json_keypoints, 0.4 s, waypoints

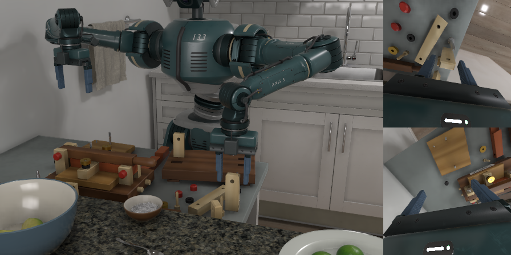R 419 -221 251, -1 0 -100, 0 100 0, 110. L 469 358 91, 0 0 -100, -26 97 0, 55. Base. Camera 1353 774 543, -81 -49 -31, -52 86 -1
{"right": {"points": [419.6, -221.7, 370.6, 418.5, -286.4, 250.4, 418.6, -156.4, 250.7]}, "left": {"points": [468.1, 358.4, 211.3, 459.0, 394.4, 91.2, 478.4, 321.8, 91.5]}, "base": [0.0, 0.0, 0.000]}

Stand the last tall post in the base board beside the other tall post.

{"right": {"points": [418.6, -221.3, 370.6, 418.5, -286.2, 250.5, 418.6, -156.2, 250.7]}, "left": {"points": [468.9, 357.2, 211.5, 465.7, 368.6, 91.6, 471.4, 347.5, 91.4]}, "base": [0.3, -0.1, 0.000]}
